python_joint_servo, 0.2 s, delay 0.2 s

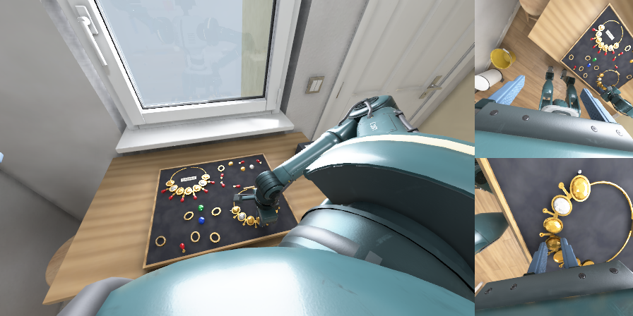R joints 74 74 -124 133 -131 60 10, 242 -286 839, 1 0 -100, 88 -47 1, 27. L joints 136 37 -104 100 -52 98 -119, 389 150 1276, 0 0 -100, 0 -100 0, 110. Torso joints 472. Base. Head -39 44. Camera 93 -52 1404, 56 -46 -69, -63 -77 0
right.servo_j([1.300, 1.285, -2.160, 2.315, -2.289, 1.047, 0.172])
right.gripper.move(0.027)
left.servo_j([2.371, 0.652, -1.816, 1.754, -0.911, 1.716, -2.069])
left.gripper.move(0.110)
torso.move(0.472)
base.move(0.000, 0.000, 0.000)
head.move(-0.687, 0.767)

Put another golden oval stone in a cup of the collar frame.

right.servo_j([1.294, 1.280, -2.159, 2.311, -2.293, 1.043, 0.175])
right.gripper.move(0.021)
head.move(-0.685, 0.766)
